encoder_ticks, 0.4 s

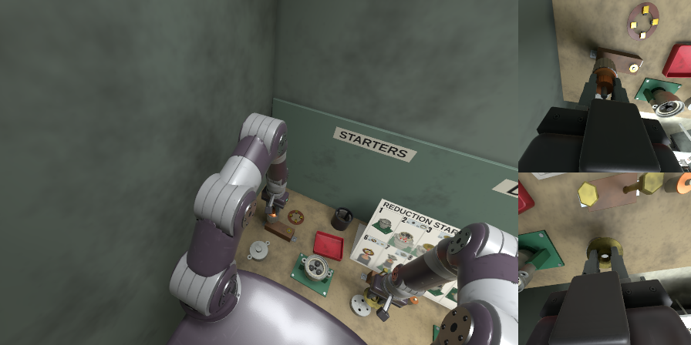R joints 10 28 61 89 -15 2 5, 340 -240 91, 1 -1 -100, -1 -100 1, 24. L joints 3 42 22 98 -1 18 -2, 441 207 164, 0 0 -100, -1 -100 0, 30. Torso joints 903. Base. Camera 11 37 926, 57 32 -75, 48 -88 0
2163,2371,2739,3056,1881,2066,2105,24,2079,2521,2299,3164,2040,2258,2021,30,903,0,0,2048

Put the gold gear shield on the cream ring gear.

1936,2348,2676,3140,1983,2070,2230,14,2079,2519,2323,3143,2045,2257,2016,20,907,0,0,2048
